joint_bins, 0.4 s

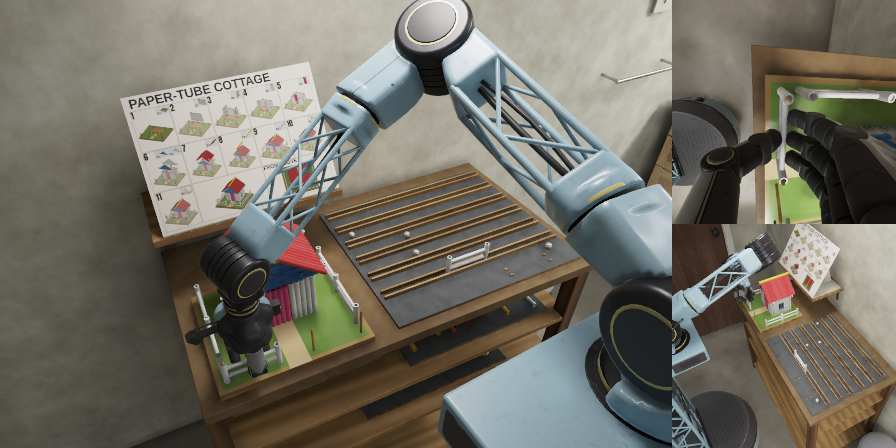R joints 5 68 60 115 -91 58 111, 548 375 74, 16 -1 -99, 98 -7 16, 3, tips 0 -15 176, 30 12 178, 0 12 178, -30 12 178. Torso joints 604. Base. Camera -77 489 870, 70 -35 -62, -47 -88 -3

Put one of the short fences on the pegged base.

127 129 127 127 127 127 129 9 128 118 132 128 133 130 128 134 130 128 133 130 128 128 128 128
